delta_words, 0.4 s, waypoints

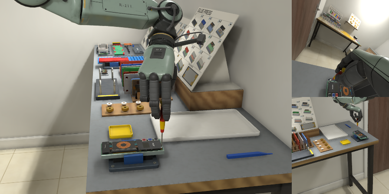R 41 289 669, 0 99 -13, -25 -13 -96, 1, tips 21 44 148, 31 67 150, 8 63 149, -13 50 72. Base. Camera 425, 0 35 94, 100 0 0

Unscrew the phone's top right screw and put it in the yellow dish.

R right 1 down 4 tipaway 0 close 1t501505499i499495498m500500500r500500500 B500500500
